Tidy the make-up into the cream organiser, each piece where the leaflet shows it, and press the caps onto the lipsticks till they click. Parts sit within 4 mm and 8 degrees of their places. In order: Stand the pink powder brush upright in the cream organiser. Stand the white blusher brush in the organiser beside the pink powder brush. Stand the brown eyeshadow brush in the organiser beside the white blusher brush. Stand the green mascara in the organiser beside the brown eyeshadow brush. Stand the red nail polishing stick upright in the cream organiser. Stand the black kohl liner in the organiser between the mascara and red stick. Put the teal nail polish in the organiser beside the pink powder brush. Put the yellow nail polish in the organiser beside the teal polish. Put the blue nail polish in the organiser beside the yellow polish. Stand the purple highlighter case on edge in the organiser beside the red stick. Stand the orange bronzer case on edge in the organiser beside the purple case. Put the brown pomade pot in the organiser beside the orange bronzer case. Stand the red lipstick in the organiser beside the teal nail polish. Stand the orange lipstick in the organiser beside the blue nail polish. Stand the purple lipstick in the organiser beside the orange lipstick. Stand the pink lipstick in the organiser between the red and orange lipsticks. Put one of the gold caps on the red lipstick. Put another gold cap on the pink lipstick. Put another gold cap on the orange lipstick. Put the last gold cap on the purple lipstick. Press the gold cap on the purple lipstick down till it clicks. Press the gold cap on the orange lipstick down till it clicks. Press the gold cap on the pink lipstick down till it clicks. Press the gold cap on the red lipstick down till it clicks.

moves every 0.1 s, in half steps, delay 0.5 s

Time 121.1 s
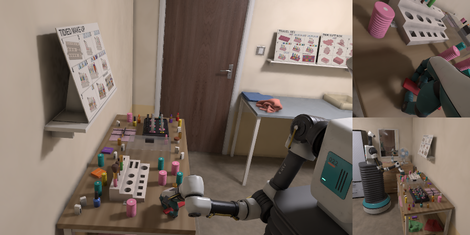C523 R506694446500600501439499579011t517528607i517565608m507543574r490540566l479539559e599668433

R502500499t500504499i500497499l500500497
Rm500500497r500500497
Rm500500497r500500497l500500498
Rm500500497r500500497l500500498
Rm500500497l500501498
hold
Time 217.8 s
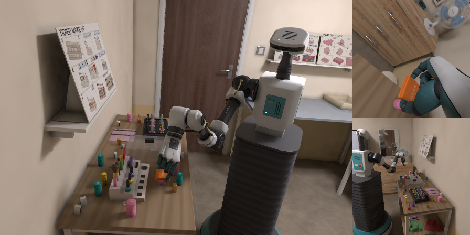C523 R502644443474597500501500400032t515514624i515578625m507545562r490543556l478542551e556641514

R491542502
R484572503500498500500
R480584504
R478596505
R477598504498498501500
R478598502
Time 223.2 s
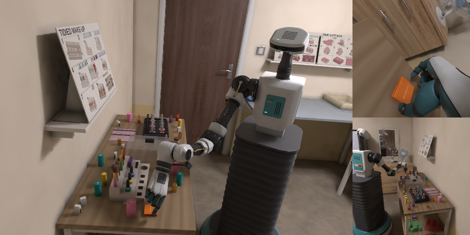C523 R492682444467594498503499400041t515508624i515585626m507544574r490541565l478540558e559652525

R508498501500500528500
R506498500500500518500
hold
hold
hold
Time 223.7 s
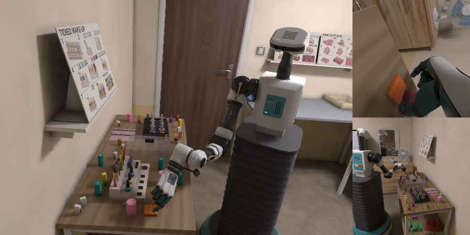C523 R493681444437578498504500400041t515508624i515585626m507544574r490540566l479539559e572659528

hold
R501496502
R501498502
hold
R501498502
hold
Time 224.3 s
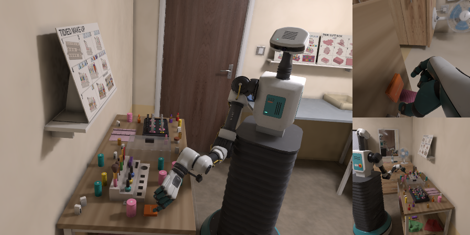C523 R493681444429571498504500400041t515508624i515585626m507544574r490540566l479539559e575660528

hold
R503516500t500499500i500502500
R504536499
R506544500
R503530500498500501500t500499500
R501516502
hold
R503496500
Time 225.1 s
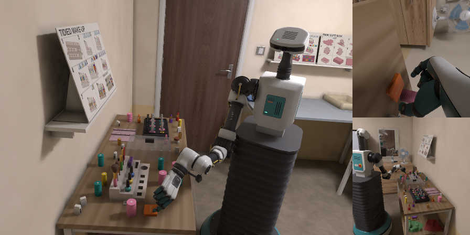C523 R493682444429571497504500400041t515508624i515585626m507544574r490540566l479539559e574660528

hold
hold
hold
Rt500505500i500496500
hold
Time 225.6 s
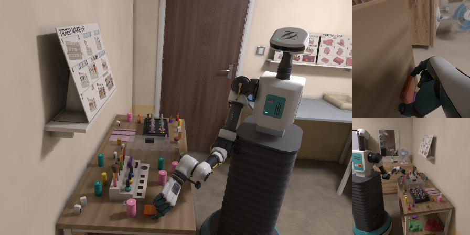C523 R493689444429571497504500400043t515507624i515587626m507544574r490540566l479539559e575661530

Rt500505500i500496500
Rt500504500i500496500
Rt500503500i500495500
Rt500503500i500495500
Rt500499500i501500500
Rt501504500i501496500
Rt501510499i501491499m500500497r500500497l500500498
Rt501513498i501487498
R503492500m500500497r500500497l501500497
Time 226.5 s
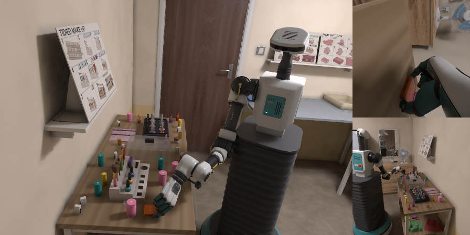C523 R493689444429571497504500400034t515513624i515580626m507544574r490540566l479539559e575661529

R503470500t501514498i501486498m500500497r500500497l501501497
R503444503499502498500m500500497r500500497
R499434514495516488500m500500497r500500497l500500498
R495440528492530478500m500500497r500500497l500500498
R491446536487542472500
R492452540484548469500m500500497r500501497l500501498
R494460539483550470500
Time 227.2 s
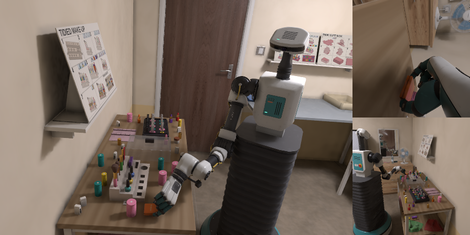C523 R493686444429571497504500400032t515515624i515578625m507544569r490540562l479540556e575661529

R492462540482552473500
R491464539482554476500m500501498r499501499l500501499
R489466540481556477500
R490472537479556478500
R488478539479556481500r500502499l500501499
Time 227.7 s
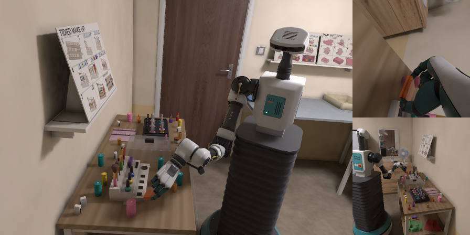C523 R492673453449586509469492405032t515514624i515578625m507544565r490540558l479540552e571659528

R487480537480556485500
R487482537480556488500
R487484537477556491500
R486488536475558492500
R484492537475558495500
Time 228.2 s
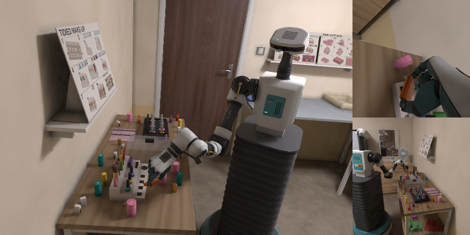C523 R490668462471595512431488429032t515514624i515578625m507545563r490541557l478541552e567657529

R484494537476558496500
R482496538477556501500
R482496538476556502500
R481498539474556506500
R482498541474556506500
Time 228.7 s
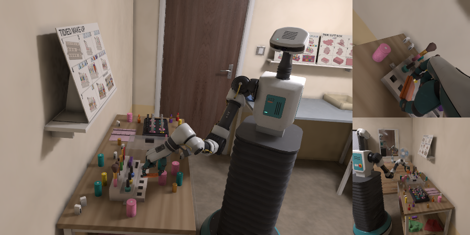C523 R486665471485599503405486473032t515514624i515578625m507545563r490543556l478542551e563657530

R482500541474554509500
R484500540473554512500
R484500540475550513500
R484502540476550515500
R484502540474548516500
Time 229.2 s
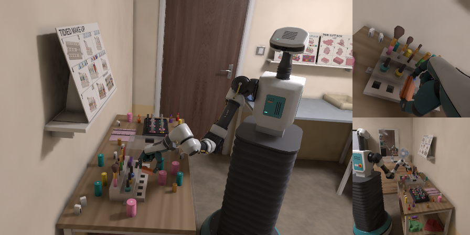C523 R480665481480597487406485529032t515514624i515578625m507545563r490543556l478542551e561657535

R488504539476546518500
R491504539477544519500
R490504537479542518500
R491502536479538518500
R493504535480536520500
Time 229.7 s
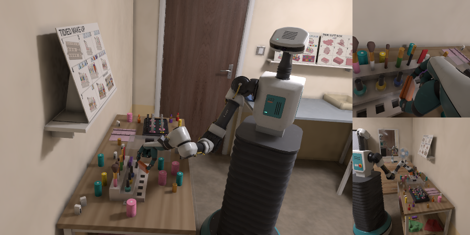C523 R475666489464591479426487566032t515514624i515578625m507545563r490543556l478542551e560658538

R496506532483534520500
R497506531483532520500
R497504531483532520500
R499504533483530520500
R500504531484530521500
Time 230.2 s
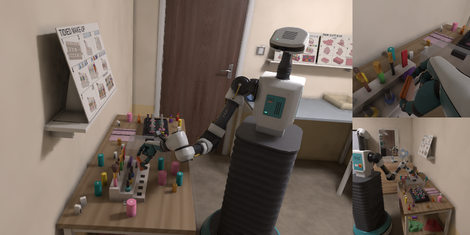C523 R471667499441578479459494591032t515514624i515578625m507545563r490543556l478542551e559660543

R502506530484528521500
R501504526485524520500
R502502522489518515500
R503498513494512508500
hold
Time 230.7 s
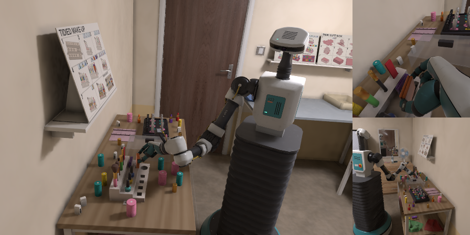C523 R469669507425565485483503599032t515514624i515578625m507545563r490543556l478542551e560660545

hold
Rt500514498
hold
R503498500
R504502499500498500500
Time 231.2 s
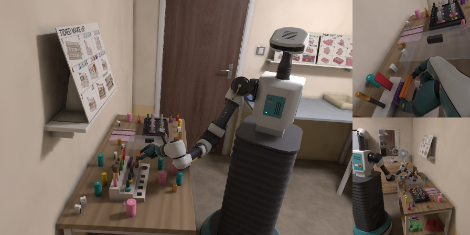C523 R468670512416554493499512599032t515514624i515578625m507545563r490543556l478542551e560661546

R506506498
R504504499
R504502502
R505500503
R505498503
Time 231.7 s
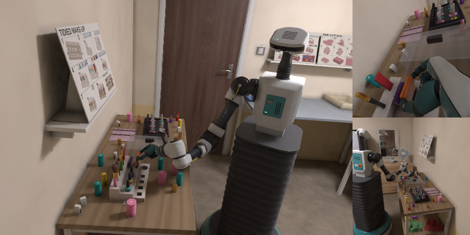C523 R468670512416554492499512599032t514515624i515578625m507545563r490543556l478542551e560661546

R504498502502500496500
R500498500505500491500
R496500498508500485500
R495502497510500484500
R495504497508500485500
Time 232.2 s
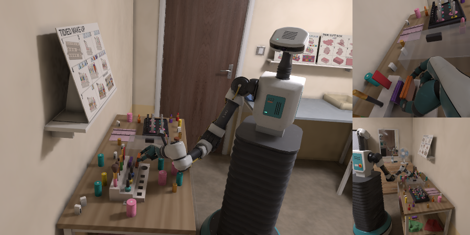C523 R469672512416554492498512599032t514515624i515578625m507545563r490543556l478542551e561661547

R495504497508500488500
R495504497507500489500
R497506497505500491500
R499506498505500493500
R499508498503500495500
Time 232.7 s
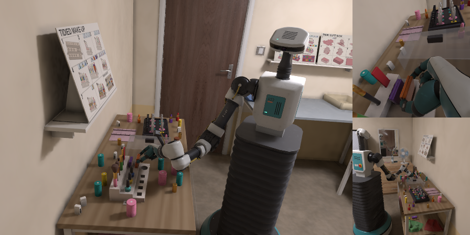C523 R468673511423564496499506600032t515515624i515578625m507545563r490543556l478542551e558659544

R499508498503500495500
hold
hold
hold
Rt501508499i501493499
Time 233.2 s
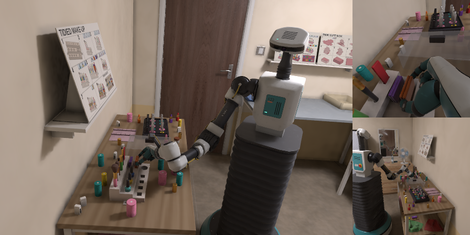C523 R467676511427569499499501600032t515515624i515578625m507545563r490543556l478542551e557658541

Rt500501500i500499500
Rt500498500i500502500
Rt500496500i500504500
Rt500494500i500505500m500499502r500499502l500499501
Ri500505500m500499506r500498504l500499502
Rt500497500i500503500r500499503l501498506
R503496500i500501500m500500506r500499506l501499503
R507486499m500500506r500499505l501498505
